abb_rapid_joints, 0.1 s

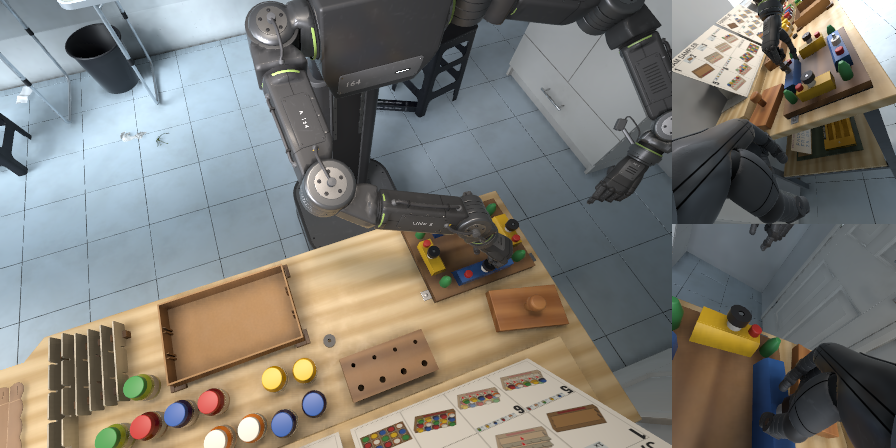R joints 70 4 -96 73 60 -42 21, 519 149 41, 1 -1 -100, 53 85 0, 17, tips 16 19 104, 12 60 106, 6 37 62, -8 34 56, -18 33 50. L joints 79 76 -104 72 136 -56 -85, 474 468 74, 0 0 -100, -51 86 0, 26, tips 13 -12 105, 13 -65 105, 5 -37 62, -8 -33 55, -18 -33 50. Torso joints 675. Base. Camera 695 -290 845, -42 14 -90, 33 94 -1
T_ROB_R: MoveAbsJ [70.2,4.2,-95.6,73.0,59.7,-42.2,20.5], vmax, fine, tool0;
T_ROB_R: g_MoveTo 17.3;
T_ROB_R: Set_thumb [15.6,18.8,104.5];
T_ROB_R: Set_index [12.4,60.5,105.5];
T_ROB_R: Set_middle [5.5,36.8,62.3];
T_ROB_R: Set_ring [-8.4,33.8,55.7];
T_ROB_R: Set_little [-17.7,33.3,49.6];
T_ROB_L: MoveAbsJ [79.2,76.0,-103.8,71.7,136.3,-55.9,-85.1], vmax, fine, tool0;
T_ROB_L: g_MoveTo 25.9;
T_ROB_L: Set_thumb [12.8,-12.4,104.6];
T_ROB_L: Set_index [13.0,-65.4,104.9];
T_ROB_L: Set_middle [5.4,-36.5,62.1];
T_ROB_L: Set_ring [-8.1,-33.4,55.4];
T_ROB_L: Set_little [-17.7,-32.7,49.8];
Set_torso [675.5];
Set_base [0.0,0.0,0.0];

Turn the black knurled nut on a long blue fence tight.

T_ROB_R: MoveAbsJ [70.3,4.3,-95.0,70.0,63.6,-41.4,15.6], vmax, fine, tool0;
T_ROB_R: g_MoveTo 17.1;
T_ROB_R: Set_thumb [12.9,18.5,104.5];
T_ROB_R: Set_index [12.4,60.3,105.5];
T_ROB_R: Set_middle [5.5,36.8,62.4];
T_ROB_R: Set_little [-17.5,33.3,49.7];
T_ROB_L: MoveAbsJ [79.0,75.8,-103.8,71.2,136.6,-56.0,-85.5], vmax, fine, tool0;
T_ROB_L: Set_thumb [12.9,-11.7,104.6];
T_ROB_L: Set_middle [5.4,-36.6,62.2];
T_ROB_L: Set_ring [-8.1,-33.5,55.5];
T_ROB_L: Set_little [-17.9,-33.2,49.4];
Set_base [0.1,0.1,0.0];
